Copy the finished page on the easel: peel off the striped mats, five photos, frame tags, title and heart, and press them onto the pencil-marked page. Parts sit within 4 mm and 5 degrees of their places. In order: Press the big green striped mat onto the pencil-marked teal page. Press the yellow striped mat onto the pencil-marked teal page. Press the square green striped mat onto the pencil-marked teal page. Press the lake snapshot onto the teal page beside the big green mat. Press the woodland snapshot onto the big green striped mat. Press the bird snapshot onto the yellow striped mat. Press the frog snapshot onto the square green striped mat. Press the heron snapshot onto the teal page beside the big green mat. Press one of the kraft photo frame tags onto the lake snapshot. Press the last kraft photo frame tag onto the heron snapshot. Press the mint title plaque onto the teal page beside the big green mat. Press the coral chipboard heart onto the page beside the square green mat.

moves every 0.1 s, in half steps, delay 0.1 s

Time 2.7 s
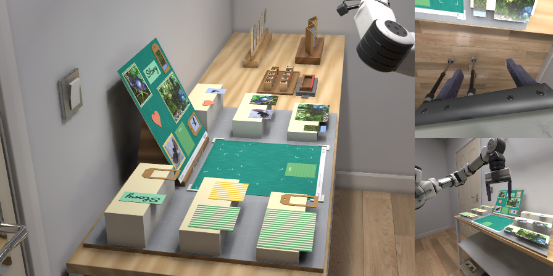C524 R599628645498599512485488598073e585593551

R461530400517470503460
R461530400515470505460
R461530400515472505460
R461530400517472506468
R460530398515472508500
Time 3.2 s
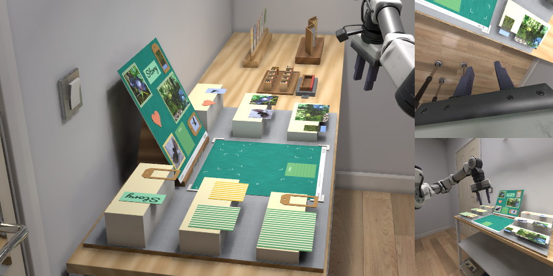C524 R589636620489596525462473588030e600609519

R458530397514472509500
R458530399514472509500
R458530399514470509500
R458530397514470509500
R458530397512470510500
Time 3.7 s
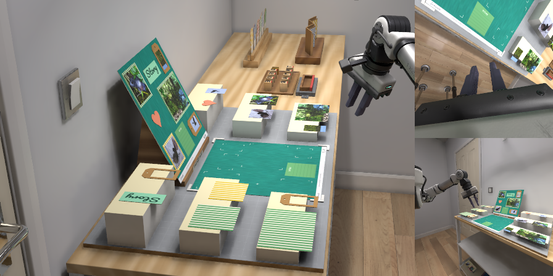C524 R578644595475591533444459572024e626627499

R458530397512472513500
R458528397512472513500
R457528395511472512500
R457528395509470513500
R458530394508470514500
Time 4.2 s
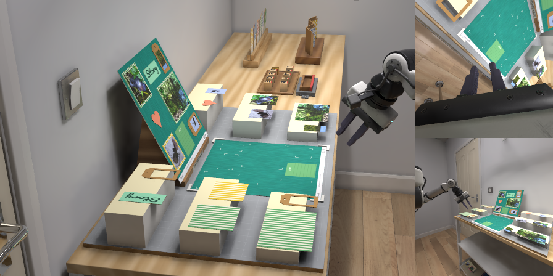C524 R567651568457584534434445552024e651645494

R458530394509470516500
R457530395508472514500e562560516
R458528397508472514500
R461530400508472514500
R462530401507474516500
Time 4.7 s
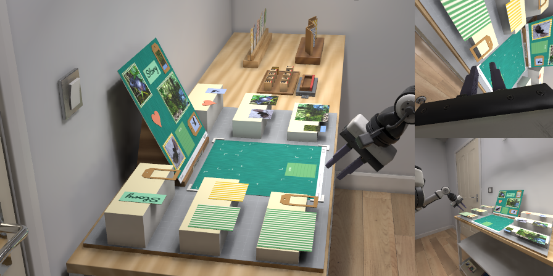C524 R557658542439575527432433530024e667659498

R465532407505474514500
R465532412504476513500
R470528424502478511500
R477522440501484510500
R489514464500490506500
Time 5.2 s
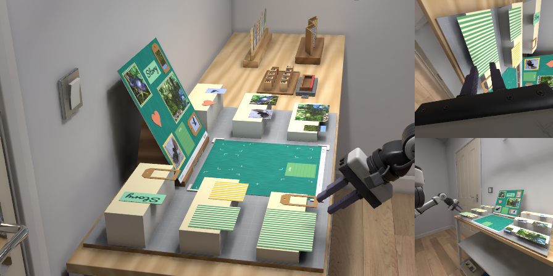C524 R549665522427566517435425515024e673667503

hold
hold
hold
hold
R492522500501500510500
R483544502502500520500
